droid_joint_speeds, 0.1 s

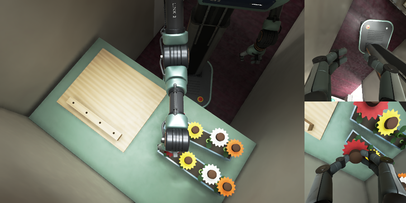R joints 41 -10 66 -6 -105 -97, 616 -144 253, 3 4 -100, -21 98 3, 25, tips 0 -21 145, 12 20 147, -12 22 146. L joints -59 3 114 0 -55 93, 55 254 12, 0 3 -100, 1 -100 -3, 39, tips 0 29 145, 12 -28 147, -12 -28 147. Torso joints 932. Base. Camera 677 -223 1168, -25 -3 -97, -13 99 1

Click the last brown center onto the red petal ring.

[-0.01, 0.01, -0.04, 0.01, 0.05, 0.00, 0.92, 0.000, 0.000, 0.000, 0.000, 0.000, 0.000, 0.000, 0.000, 0.000, 0.00, -0.01, 0.00, -0.01, -0.01, 0.00, 0.69, 0.000, 0.000, 0.000, 0.000, 0.000, 0.000, 0.000, 0.000, 0.000, 0.000, 0.000, 0.000, 0.00]
